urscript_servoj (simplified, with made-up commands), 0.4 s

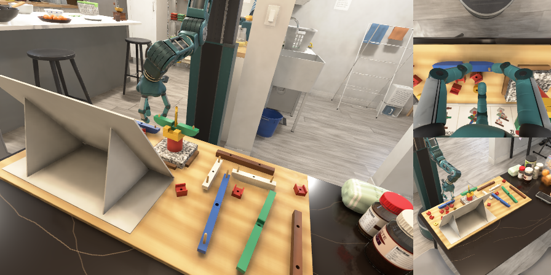R joints -1 17 70 -34 -108 -61, 433 -52 79, 0 -1 -100, 54 84 -1, 43, tips 0 -30 153, 26 15 152, -26 15 153. Torso joints 792. Base. Camera 1028 321 444, -82 -21 -54, -32 94 12
servoj([-0.0221, 0.2956, 1.2174, -0.6018, -1.8937, -1.0587])
rq_move(180)
set_thumb([0.000, -0.030, 0.153])
set_index([0.026, 0.015, 0.152])
set_middle([-0.026, 0.015, 0.153])
set_torso([0.792])
set_base([0.000, 0.000, 0.0000])

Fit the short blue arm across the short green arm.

servoj([-0.0160, 0.3227, 1.0543, -0.5753, -1.7750, -0.9852])
set_thumb([0.000, -0.031, 0.153])
set_middle([-0.025, 0.015, 0.153])
set_base([0.000, 0.000, -0.0002])
